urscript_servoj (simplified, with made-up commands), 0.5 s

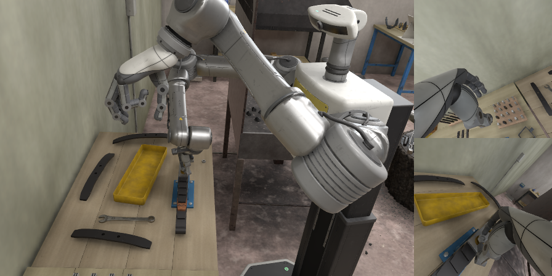R joints 81 45 -97 113 -109 101 -12, 466 -202 148, 0 1 -100, 16 -99 -1, 11, tips 16 31 122, 18 71 124, 7 47 80, -11 44 72. L joints 96 70 -51 111 85 -97 62, 621 235 623, 0 0 -100, -100 0 0, 49, tips 13 -18 134, 25 -83 135, 6 -83 135, -11 -44 71. Torso joints 813. Base. Camera 623 850 939, -19 -83 -52, -98 19 5
right: servoj([1.4088, 0.7850, -1.6941, 1.9651, -1.9056, 1.7672, -0.2142])
right: rq_move(227)
right: set_thumb([0.016, 0.031, 0.122])
right: set_index([0.018, 0.071, 0.124])
right: set_middle([0.007, 0.047, 0.080])
right: set_ring([-0.011, 0.044, 0.072])
left: servoj([1.6828, 1.2204, -0.8955, 1.9398, 1.4837, -1.6965, 1.0861])
left: rq_move(134)
left: set_thumb([0.013, -0.018, 0.134])
left: set_index([0.025, -0.083, 0.135])
left: set_middle([0.006, -0.083, 0.135])
left: set_ring([-0.011, -0.044, 0.071])
set_torso([0.813])
set_base([0.000, 0.000, 0.0000])

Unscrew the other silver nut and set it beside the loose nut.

right: servoj([1.3261, 0.8168, -1.6397, 1.5989, -1.3272, 1.6831, 0.4895])
right: rq_move(226)
right: set_thumb([0.017, 0.031, 0.122])
right: set_index([0.019, 0.070, 0.124])
left: servoj([1.6828, 1.2217, -0.8942, 1.9408, 1.4854, -1.6962, 1.0865])
left: set_index([0.026, -0.083, 0.136])
left: set_middle([0.006, -0.084, 0.135])
left: set_ring([-0.011, -0.044, 0.072])
set_base([0.000, 0.000, 0.0002])
